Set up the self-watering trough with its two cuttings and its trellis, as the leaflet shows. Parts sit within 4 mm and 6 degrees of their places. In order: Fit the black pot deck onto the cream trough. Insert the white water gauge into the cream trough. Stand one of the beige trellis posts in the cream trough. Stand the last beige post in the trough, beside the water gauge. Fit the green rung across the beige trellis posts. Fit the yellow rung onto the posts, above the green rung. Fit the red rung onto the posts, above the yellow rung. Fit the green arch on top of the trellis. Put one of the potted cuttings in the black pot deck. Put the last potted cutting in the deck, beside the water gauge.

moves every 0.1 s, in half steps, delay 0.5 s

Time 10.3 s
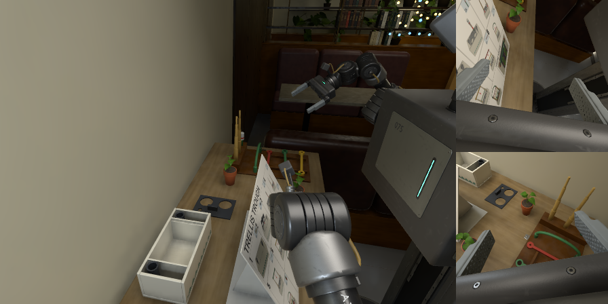C528 R575583508416551483463469588110e681587517 L549602372540554574592475469110e540588265

hold
R500496500 L500498500
R500490500e500490500 L500490500e500490500
R500480500e500480500 L500478500e500480500
R500468500e500468500 L500468500e500468500
R502458499e500460500 L502460499e500460500
R500448500e498450501 L502450499e500452500
R500442500e498444504 L500442500e498446501
R500448500e500448503 L500446500e498448501
R500454500e500454500 L500452500e500454500
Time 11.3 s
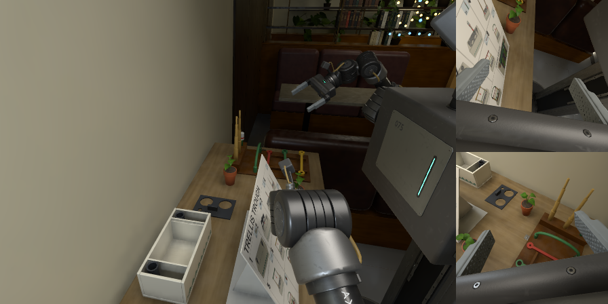C528 R575580508416551483463469588110e681583517 L549599372540554574592475469110e539584265

R500452500e500454500 L500452500e500452500
R500452500e500454500 L500454500e500454500
R502454499e500454500 L500454500e500454500
R502458499e502458499 L500458500e500456500
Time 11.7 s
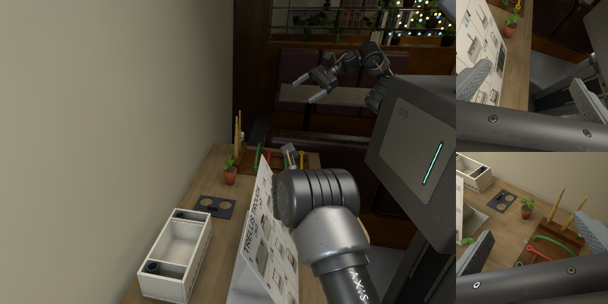C528 R575570508416551483463469588110e681573518 L549589372540554574592475469110e539574265

R500458500e502458499 L500458500e500456500
R500456500e500456500 L500456500e500458500
R500456500e500456500 L500456500e500458500
R500456500e500458500 L500456500e500458500
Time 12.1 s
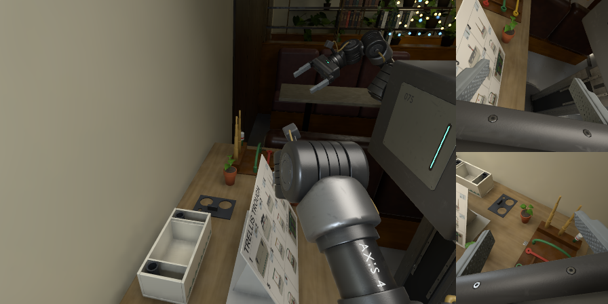C528 R575562508416551483463469588110e681566518 L549581372540554574592475469110e539567265

R500460500e500460500 L500460500e502458499
R500456500e500456500 L500456500e500456500
R500458500e502458499 L500458500e502458499
R500458500e500456500 L500458500e500458500
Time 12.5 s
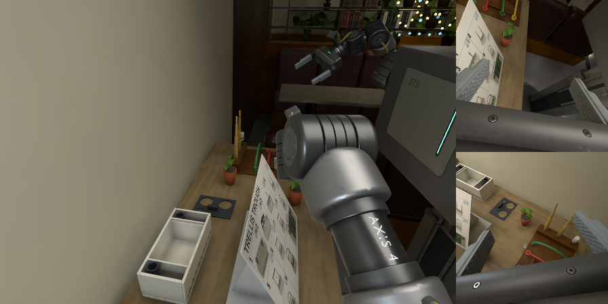C528 R575552508416551483463469588110e681555517 L549571372540554574592475469110e539557265

R500458500e500458500 L502458499e500458500
R499456498e500458500 L499458498e502458499
R499454498e500456500 L499456498e500456500
R502456499e500456500 L500456500e500456500
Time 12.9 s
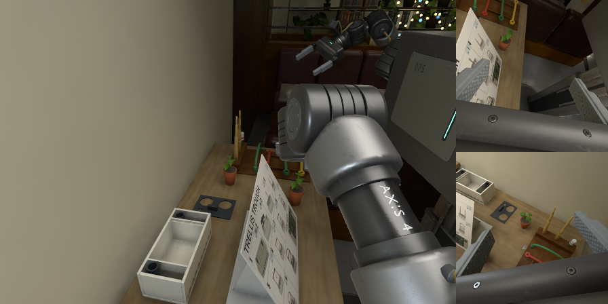C528 R575544508416551483463469588110e681547517 L549563372540554574592475469110e539548265

R502458499e500458500 L502456499e500456500
R500460500e502460499 L500458500e500458500
R500464500e500462497 L500464500e502462499
R500472500e502470496 L500474500e503468500
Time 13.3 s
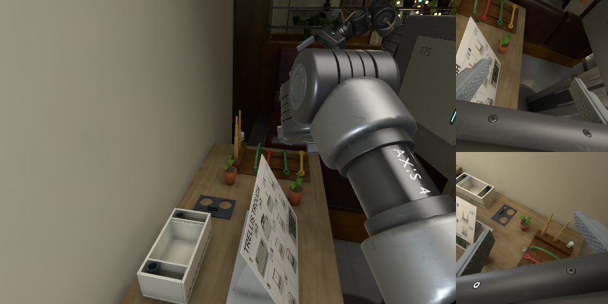C528 R575535508416551483463469588110e681538517 L549555372540554574592475469110e539540265

R500482500e502482496 L500484500e502480499
hold
hold
L500498500
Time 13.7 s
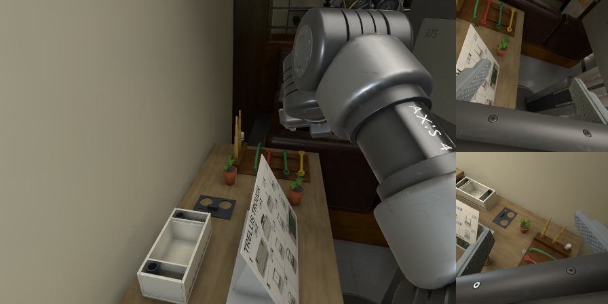C528 R575527508416551483463469588110e681530517 L549546372540554574592475469110e539532265

hold
hold
hold
B499500506
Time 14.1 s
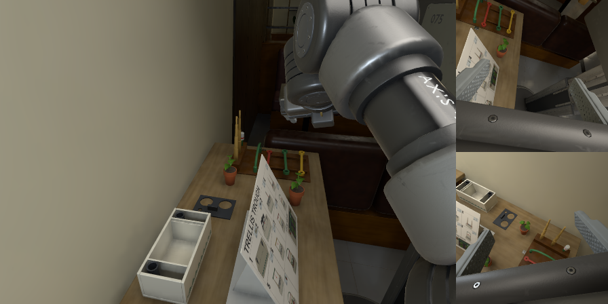C528 R575524508416551483463469588110e681528517 L549544372540554574592475469110e540529265

B499500517
B498500532
R498500497 B496500544
L499500496 B495500555
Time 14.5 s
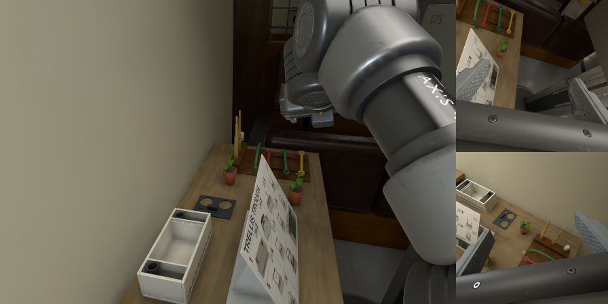C528 R575524508416551483463469588110e681528517 L549544372540554574592475469110e540529265

R500498496 B495500563
B494500571
R499498498 B494500574
L502498499 B494500576
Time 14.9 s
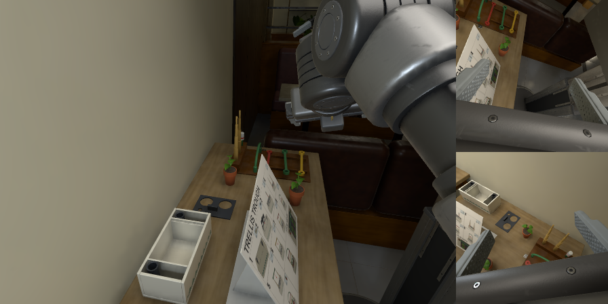C528 R567524504417551477458469585110e675528519 L551544366535554576593475475110e545529260

B494500576
B493500573
B494500567
B495500559
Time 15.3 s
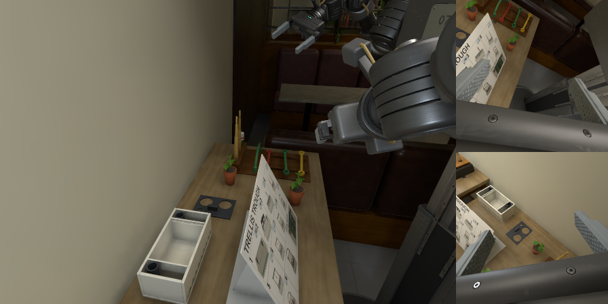C528 R544524485424551460440469574110e643528524 L558544347517554582597475497110e579529242

L500500502 B496500549
B497500537
R500502504 B498500524
L498500502 B499500510
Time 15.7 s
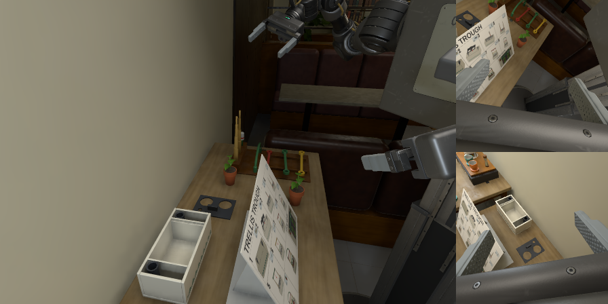C528 R526524462435551444425469559110e614528522 L570544330499554584595475518110e613529232

R502500504
hold
hold
hold
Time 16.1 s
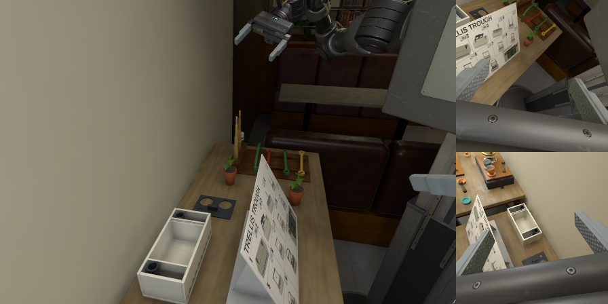C528 R518524448442551437419469550110e599528518 L577544323489554583592475529110e631529230

hold
hold
R498500500
R488500498500502498500
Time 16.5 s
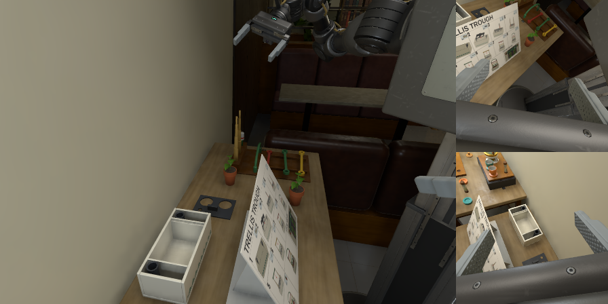C528 R518524448442551437419469550110e599528517 L577544323489554583592475529110e632529230

R474498494502504496500e476474506
R458500488502506494500e464456508
R444504482502506492500e452442508
R432512474502508488500e440434506
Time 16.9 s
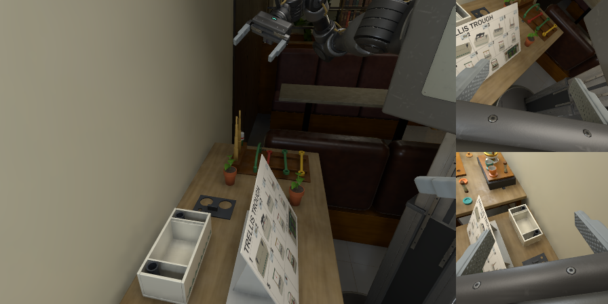C528 R518524448442551437419469550110e599528518 L577544323489554583592475529110e632529230

R420520466502510486500e420432500
R410536458502514484500e406432492
R404554450502516482500e394436484
R406576442502520480500e384448470
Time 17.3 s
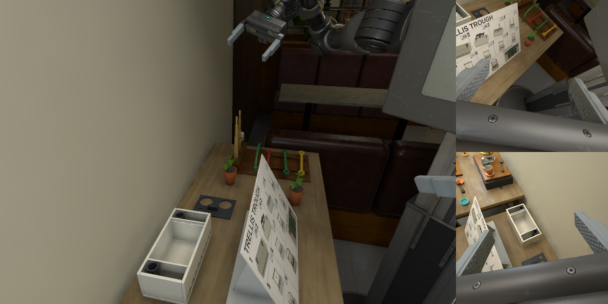C528 R512524447442554439419471552110e595524518 L577544323489554583592475529110e632529230

R412598436502522480500e378466460
R422618436502524478500e380482452
R434638438502524478500e382500444
R452654442502526478500e390520440
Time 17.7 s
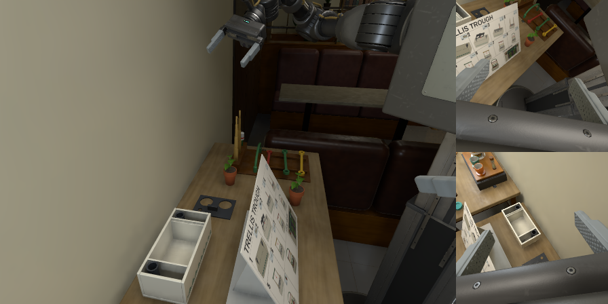C528 R496529440443560444421479557110e580511519 L577543323489554583592475529110e632529230

R472660448504526480500
R490662456504526480500
R506656466504524482500
R518644474506522484500
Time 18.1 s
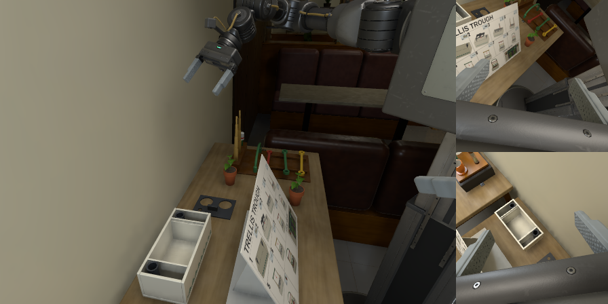C528 R479549428446569453427490568110e557503512 L577544323489554583592475529110e632529230

R526624482506520486500
R526598486504516490500
R522572492504512494500e484540478
R516544496502506496500
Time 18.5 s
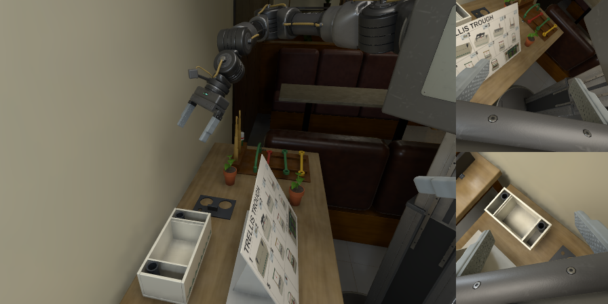C528 R474580418449578463439498579110e537509500 L577544323489554583592475529110e632529230

hold
hold
hold
hold
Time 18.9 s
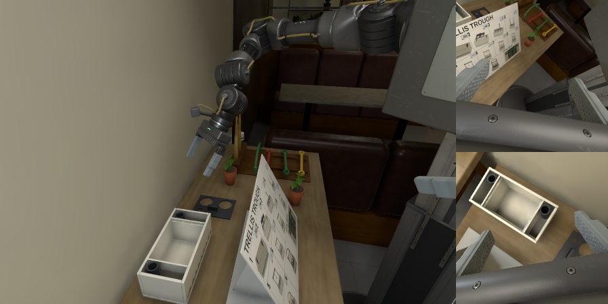C528 R478603414452583472449500586110e528519491 L577544323489554583592475529110e632529230

hold
hold
hold
R502522514500494500500
R506546530502486498460
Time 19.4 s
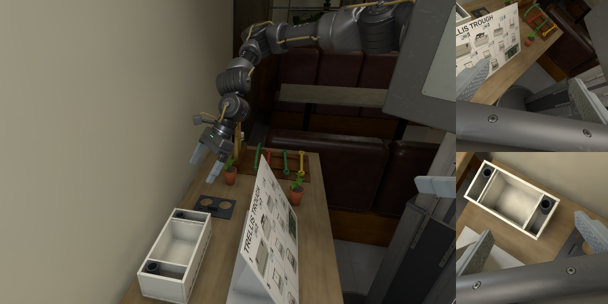C528 R480607414453584473450500587110e527522490 L577544323489554583592475529110e632529230

R512576554504474494460
R516590570504462494460
R520596580506452492462
R520592582508446492500
R520594578510442492500
R518596574512442492500
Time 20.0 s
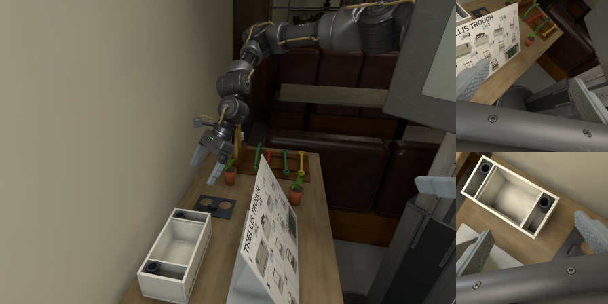C528 R480613418455585471445500584107e529523492 L577544323489554583592475529110e632529230

R516606568512446494500
R512610560512454496500
R508598542508466498500
R504576522506478498500
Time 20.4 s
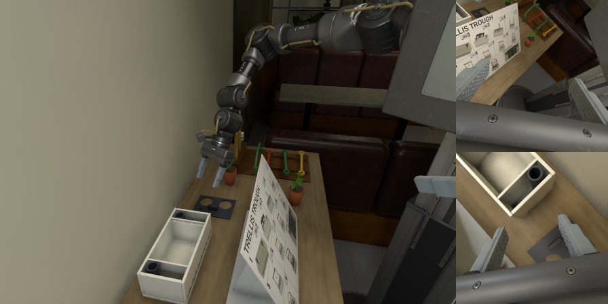C528 R483629431469588464424500565062e532524493 L577543323489554583592475529110e632529230

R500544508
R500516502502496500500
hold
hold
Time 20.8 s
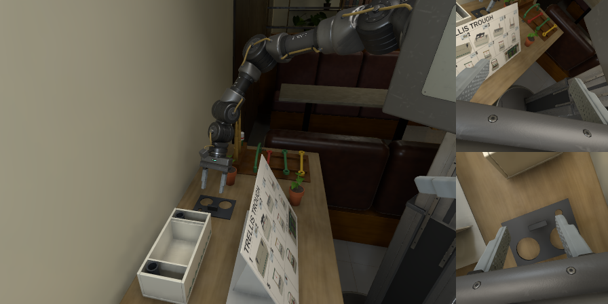C528 R486649445486592462406500534062e529534488 L577544323489554583592475529110e632529230

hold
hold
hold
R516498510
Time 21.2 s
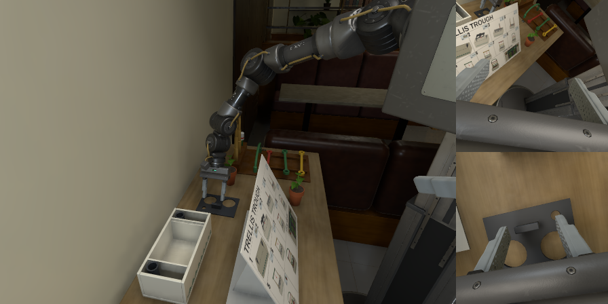C528 R487660448491593463403500524062e528542482 L577544323489554583592475529110e632529230

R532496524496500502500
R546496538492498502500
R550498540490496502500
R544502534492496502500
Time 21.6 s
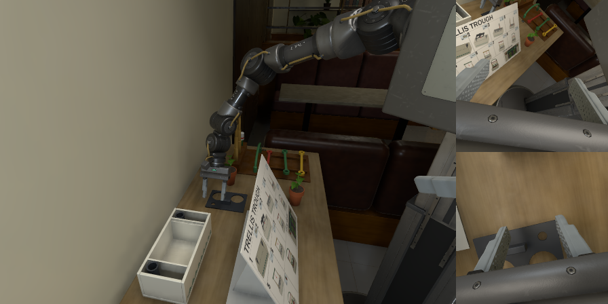C528 R487660448491593463403500524062e528542482 L577544323489554583592475529110e632529230

R532504522494498502500
R518504508
R508502502
hold
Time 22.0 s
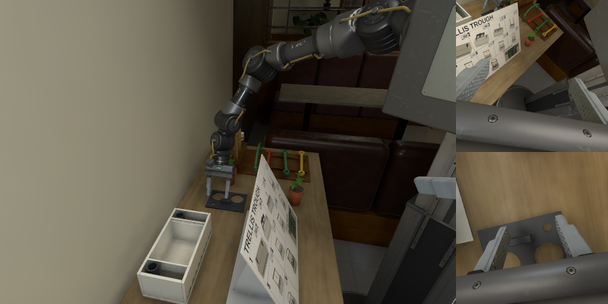C528 R492659452491592461403500523062e531540486 L577544323489554583592474529110e632529230

hold
hold
hold
R500520492
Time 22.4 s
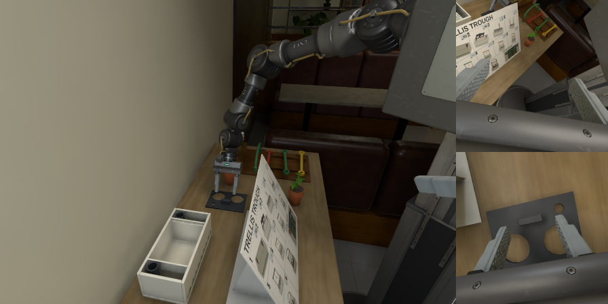C528 R499660457490590457402500522062e534539490 L577544323489554583592475529110e632529230

R502540484
R500550478
R496544482
R496526488
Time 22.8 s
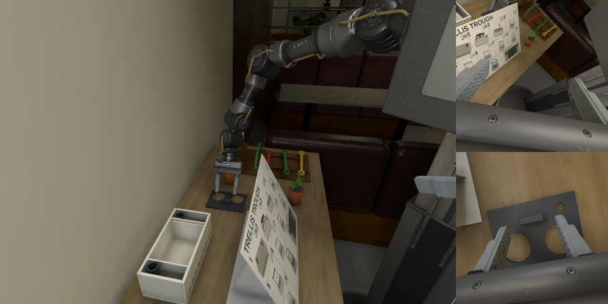C528 R499660457490590457402500522062e534539490 L577544323489554583592475529110e632529230

R500510494
hold
R502500500500500500460
R500500502500500500460
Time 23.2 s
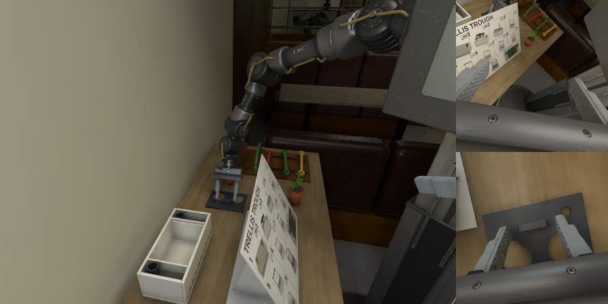C528 R499668453490590457402500522062e534547485 L577544323489554583592475529110e632529230

R500500502500500500460
R500500500500500500460
R500500500500500500490
R500500500500500500490
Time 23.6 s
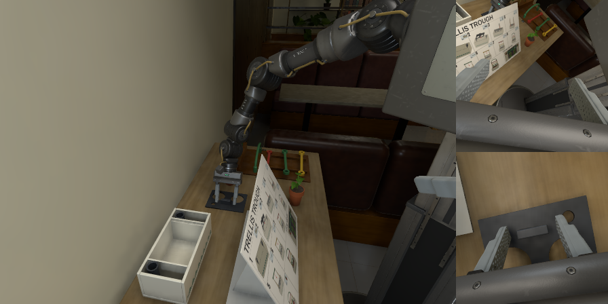C528 R499669452490590457402500522062e534549484 L577544323489554583592475529110e632529230

R500500500500500500490
hold
hold
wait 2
R498472498500504500500
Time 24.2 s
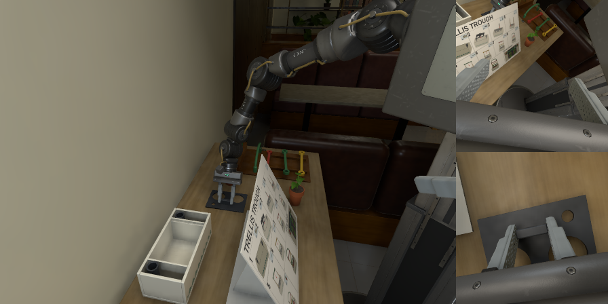C528 R499669453490590457402500522039e534549484 L577544323489554583592475529110e632529230

R496444492500510500500
R486414474500520500500
R478404452500530500500
R462402430500544500500
R456416422500550500500e486454506
R450432420500556500500e482478492
R448444422500558500500e480496482
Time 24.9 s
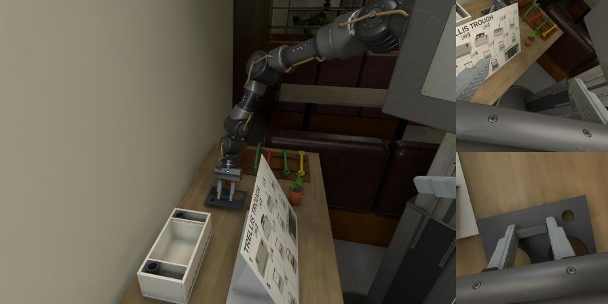C528 R498661451487590458404500528039e534541489 L577544323489554583592475529110e632529230

R450458426500558500500e478512472
R450468428500558500500e472520462
R452476430500558500500e466528450
R452482430500558500500
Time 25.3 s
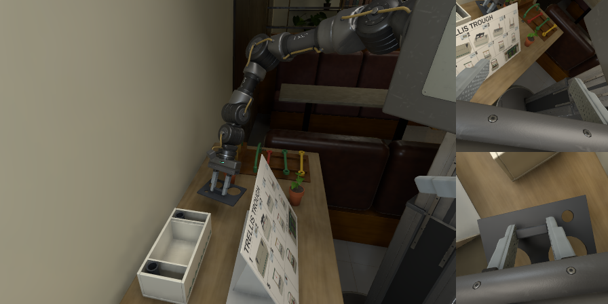C528 R491645439476590463415499553039e532532492 L577544323489554583592475529110e632529230

R450488428500560500500
R448494424500560500500
R444500416500558500500
R442506410500556500500
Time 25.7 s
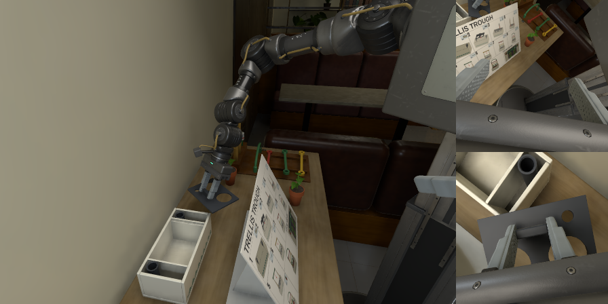C528 R481637424464590475443500582039e528533487 L577544323489554583592475529110e632529230

R444514404500552500500
R448522408502546500500
R462530426502536500500
R476530450500524500500
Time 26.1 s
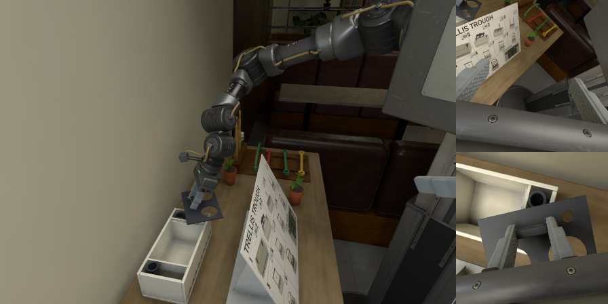C528 R471635410457590491479500598039e520541472 L577544323489554583592475529110e632529230

R490522478500512502500
R496508494
hold
hold
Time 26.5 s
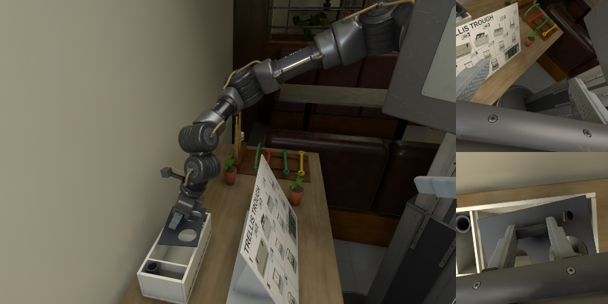C528 R459638392457590506513500599039e513550446 L577544323489554583592475529110e632529230

hold
hold
hold
R500500500498500498500
